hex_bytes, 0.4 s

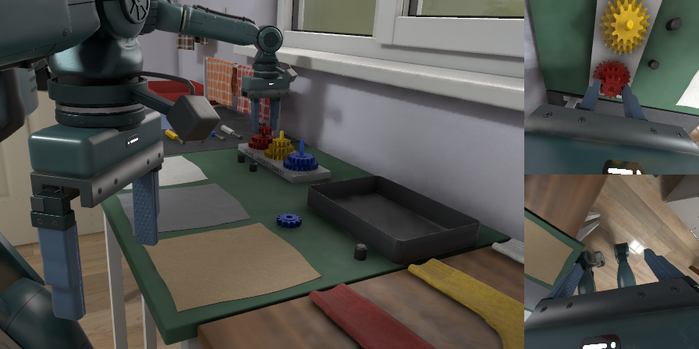R -118 197 346, 0 100 0, -23 0 -97, 110. L 14 254 1139, 0 100 0, -90 0 -44, 39. Base. Camera 327, 1 32 95, 100 -3 0

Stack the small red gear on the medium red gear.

80080080080080080000080180B884800800800C1C800800800
